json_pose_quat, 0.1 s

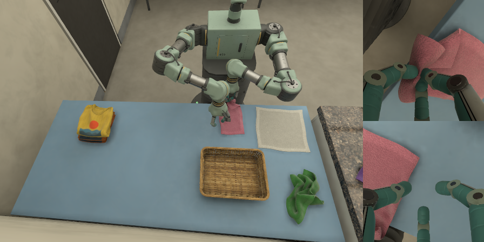R 492 -67 906, 9 6 -99, 1 -100 -6, 38, tips 0 -27 146, 23 14 147, -24 14 147. L 311 7 850, 17 0 -99, 38 92 6, 1, tips 0 3 146, 14 -9 143, -4 -6 148. Base. Camera 1026 -159 1835, -49 -10 -87, -8 99 -7
{"right": {"position": [0.492, -0.067, 0.906], "rotation": [0.030, -0.998, -0.005, -0.047], "gripper": 0.038, "thumb": [0.000, -0.027, 0.146], "index": [0.023, 0.014, 0.147], "middle": [-0.024, 0.014, 0.147]}, "left": {"position": [0.311, 0.007, 0.850], "rotation": [0.084, 0.197, 0.977, 0.016], "gripper": 0.001, "thumb": [0.000, 0.003, 0.146], "index": [0.014, -0.009, 0.143], "middle": [-0.004, -0.006, 0.148]}, "base": [0.000, 0.000, 0.000]}

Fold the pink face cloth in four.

{"right": {"position": [0.484, -0.028, 0.883], "rotation": [0.018, -1.000, 0.000, -0.025], "index": [0.024, 0.014, 0.147]}, "left": {"rotation": [0.085, 0.197, 0.977, 0.016], "gripper": 0.042, "thumb": [0.000, -0.028, 0.122], "index": [-0.017, 0.010, 0.118], "middle": [0.034, 0.019, 0.107]}}
